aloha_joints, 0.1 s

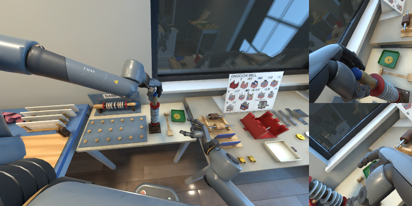R joints -27 46 -31 133 -29 -22 137, 433 -114 228, 43 84 -34, 86 -49 -13, 50, tips 16 1 123, 28 91 125, 6 44 74, -13 40 66. L joints 115 72 -120 131 60 -35 69, 527 71 327, 0 0 -100, -86 50 0, 33, tips 17 -22 123, 26 -71 125, 6 -72 125, -13 -40 67. Torso joints 728. Head 8 47. Camera 129 13 715, 67 10 -73, 15 -99 0
[2.013, 1.257, -2.086, 2.292, 1.049, -0.613, 1.205, 0.34, 0.017, -0.022, 0.123, 0.026, -0.071, 0.125, 0.006, -0.072, 0.125, -0.013, -0.040, 0.067, -0.474, 0.804, -0.535, 2.324, -0.501, -0.383, 2.399, 0.52, 0.016, 0.001, 0.123, 0.028, 0.091, 0.125, 0.006, 0.044, 0.074, -0.013, 0.040, 0.066, 0.728, 0.148, 0.822]

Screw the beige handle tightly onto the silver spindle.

[1.979, 1.163, -2.007, 2.311, 0.976, -0.954, 1.705, 0.35, 0.017, -0.022, 0.123, 0.026, -0.071, 0.125, 0.006, -0.072, 0.125, -0.013, -0.041, 0.066, -0.474, 0.804, -0.533, 2.323, -0.499, -0.380, 2.400, 0.52, 0.016, 0.001, 0.123, 0.028, 0.091, 0.125, 0.006, 0.044, 0.074, -0.013, 0.040, 0.066, 0.729, 0.147, 0.823]
